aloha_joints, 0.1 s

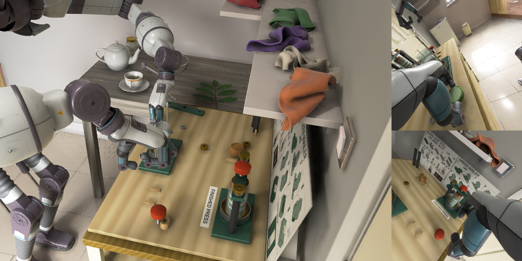R joints 104 70 -77 119 69 -60 32, 687 -276 231, 2 1 -100, 93 37 2, 29, tips 24 24 134, 25 92 135, 8 54 93. L joints 84 67 -78 118 94 -49 -41, 551 196 37, 0 -2 -100, -14 99 -2, 25, tips 24 -26 133, 25 -90 135, 9 -54 85. Torso joints 452. Base. Camera 936 -907 841, -16 80 -58, 97 24 6
[1.465, 1.164, -1.366, 2.064, 1.649, -0.849, -0.710, 0.21, 0.024, -0.026, 0.133, 0.025, -0.090, 0.135, 0.009, -0.054, 0.085, 1.822, 1.217, -1.344, 2.076, 1.199, -1.047, 0.551, 0.24, 0.024, 0.024, 0.134, 0.025, 0.092, 0.135, 0.008, 0.054, 0.093, 0.452, 0.000, 0.000, 0.000]

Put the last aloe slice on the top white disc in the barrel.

[1.489, 1.178, -1.352, 2.142, 1.538, -0.834, -0.478, 0.18, 0.024, -0.029, 0.133, 0.025, -0.088, 0.134, 0.009, -0.054, 0.084, 1.822, 1.218, -1.344, 2.077, 1.199, -1.046, 0.551, 0.24, 0.024, 0.024, 0.134, 0.025, 0.092, 0.135, 0.008, 0.054, 0.093, 0.452, 0.000, 0.000, 0.000]
